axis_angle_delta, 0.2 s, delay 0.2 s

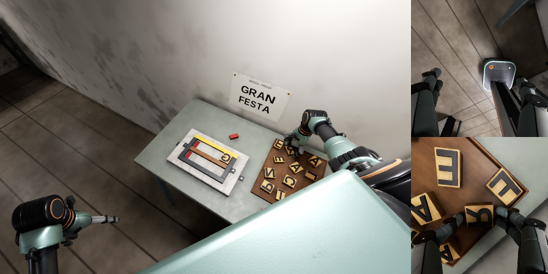R 383 -630 895, 0 0 -100, 97 -26 0, 57, tips 0 -38 146, 12 37 147, -12 37 147. L 363 279 1001, 0 0 -100, 0 -100 0, 126, tips 0 75 145, 12 -74 147, -12 -74 147. Base. Camera 120 -31 1676, 53 -24 -81, -41 -91 0

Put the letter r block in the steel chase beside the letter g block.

right position: 0.0 0.0 -0.4; rotation: -0.81 -0.58 0.14 0.1; gripper: 5.5; thumb: 0.0 0.2 0.0; index: 0.0 -0.2 0.0; middle: 0.0 -0.2 0.0
left position: 0.0 0.0 0.0
base: 0.0 0.0 0.0
